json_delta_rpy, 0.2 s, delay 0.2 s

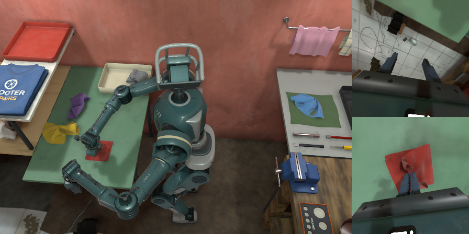R 490 76 846, 12 -30 -95, -4 -95 29, 4. L 458 361 942, 0 0 -100, -98 -18 0, 66. Base. Camera -42 918 2274, 6 -61 -79, -100 -8 -1

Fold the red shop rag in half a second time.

{"right": {"position": {"x": -0.2, "y": 5.6, "z": -0.6}, "rotation": {"roll": -0.4, "pitch": -0.3, "yaw": -0.1}, "grip": 0.17}}
